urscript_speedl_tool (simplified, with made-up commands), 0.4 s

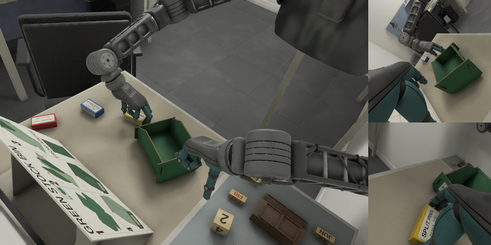R -82 684 657, 1 100 1, 92 -1 -40, 66, tips 15 6 124, 24 88 125, 6 88 125, -10 40 60. L 85 519 334, -25 96 -10, 55 5 -83, 72, tips 15 12 123, 15 -105 124, 6 -43 74, -10 -40 66. Base. Camera 1503, 9 72 68, 99 -13 0

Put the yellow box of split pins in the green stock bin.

right: speedl(in_tool([0.001, 0.001, -0.062, 0.00, 0.00, 0.00]), a=5)
right: rq_move(118)
right: set_thumb([0.000, 0.000, 0.000])
right: set_index([0.000, 0.000, 0.000])
right: set_middle([0.000, 0.000, 0.000])
right: set_ring([0.000, 0.001, -0.004])
left: speedl(in_tool([0.000, 0.000, 0.000, 0.00, 0.00, 0.00]), a=5)
left: rq_move(65)
left: set_thumb([0.000, 0.000, 0.000])
left: set_index([0.000, 0.000, 0.000])
left: set_middle([0.000, 0.000, 0.000])
left: set_ring([0.000, 0.000, 0.000])
set_base([0.000, 0.000, 0.000])
